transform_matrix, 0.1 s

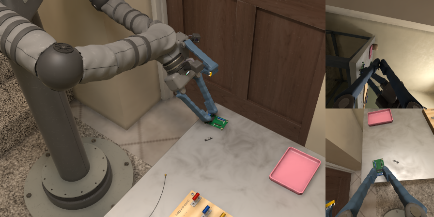R 647 -251 29, 55 -29 -79, -47 -88 0, 19. L 650 -123 86, 77 -63 0, 0 0 100, 1. Camera 696 -1066 917, -15 67 -72, 99 14 -7
right matrix: 0.694 -0.469 0.547 0.647 -0.371 -0.883 -0.286 -0.251 0.617 -0.004 -0.787 0.029; gripper: 0.019
left matrix: 0.633 0.004 0.774 0.650 0.774 -0.002 -0.633 -0.123 -0.001 1.000 -0.005 0.086; gripper: 0.001

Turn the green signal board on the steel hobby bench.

right matrix: 0.696 -0.469 0.544 0.647 -0.371 -0.883 -0.287 -0.251 0.615 -0.002 -0.788 0.029; gripper: 0.029
left matrix: 0.633 0.005 0.774 0.650 0.774 -0.002 -0.633 -0.123 -0.001 1.000 -0.005 0.086; gripper: 0.000
